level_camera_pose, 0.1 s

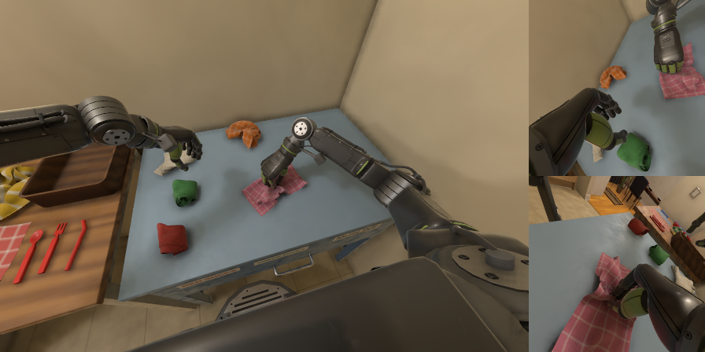R 36 538 375, -1 100 0, -85 -1 -52, 0, tips 16 35 125, 22 49 125, 5 49 126, -13 47 122, -28 48 110. L -210 386 354, 0 100 -1, -42 -1 -91, 33, tips 15 -23 124, 21 -71 125, 4 -71 125, -12 -71 121, -28 -74 109. Base. Head -15 52. Camera 1374, 0 79 61, 100 0 0
R509635344499600500415499448000t500500500i500500500m500500500r500500500l500500500 L447597338500600499458499409033t500500500i500500500m500500500r500500500l500500500 B500500500 E500500

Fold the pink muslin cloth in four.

Rt505545474i496474486m500487492 Lt500501500l501500500
